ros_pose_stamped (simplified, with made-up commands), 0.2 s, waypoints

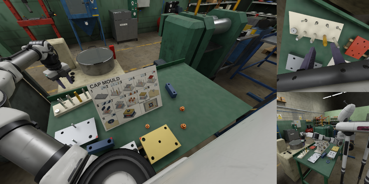R 847 167 189, 0 1 -100, 60 -80 0, 40. Base. Head -26 47. Camera 242 -35 606, 62 -30 -73, -43 -90 0
pose: {position: {x: 0.8473, y: 0.1673, z: 0.1892}, orientation: {x: -0.949, y: -0.316, z: -0.002, w: 0.003}}
gripper: {position: 0.0401}
base: {forward: 0.0000, left: 0.0000, turn_left: 0.000}
head: {pan: -0.448, tilt: 0.817}

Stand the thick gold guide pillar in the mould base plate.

pose: {position: {x: 0.8358, y: 0.1552, z: 0.1327}, orientation: {x: -0.950, y: -0.313, z: -0.009, w: 0.001}}
base: {forward: -0.0004, left: 0.0001, turn_left: 0.000}
